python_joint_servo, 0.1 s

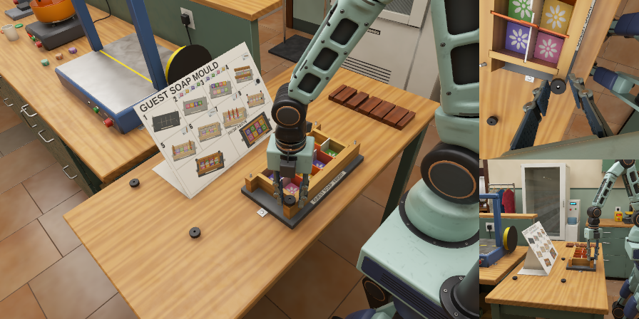R joints 2 15 23 139 -13 28 90, 319 104 90, -1 0 -100, -85 -53 0, 39. Torso joints 411. Base. Camera -33 522 774, 56 -44 -70, -69 -72 -10
arm.servo_j([0.036, 0.264, 0.408, 2.430, -0.222, 0.484, 1.569])
arm.gripper.move(0.039)
torso.move(0.411)
base.move(0.000, 0.000, 0.000)

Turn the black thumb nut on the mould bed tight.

arm.servo_j([0.131, 0.276, 0.513, 2.429, -0.289, 0.494, 1.120])
arm.gripper.move(0.044)
